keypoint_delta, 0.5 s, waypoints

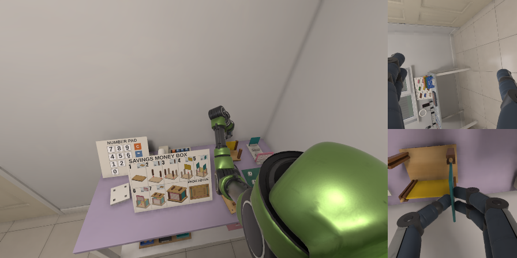R 193 657 689, -1 99 14, -99 0 -11, 0, tips 0 -8 145, 12 8 146, -12 8 146. L -637 633 -28, -85 44 29, 42 90 -15, 126, tips 0 75 145, 12 -74 147, -12 -74 147. Base. Head -35 40. Camera 834, 0 64 77, 100 0 0

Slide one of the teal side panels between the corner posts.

R500539500t500512494i500491496m500491496 L500500500 B500500500
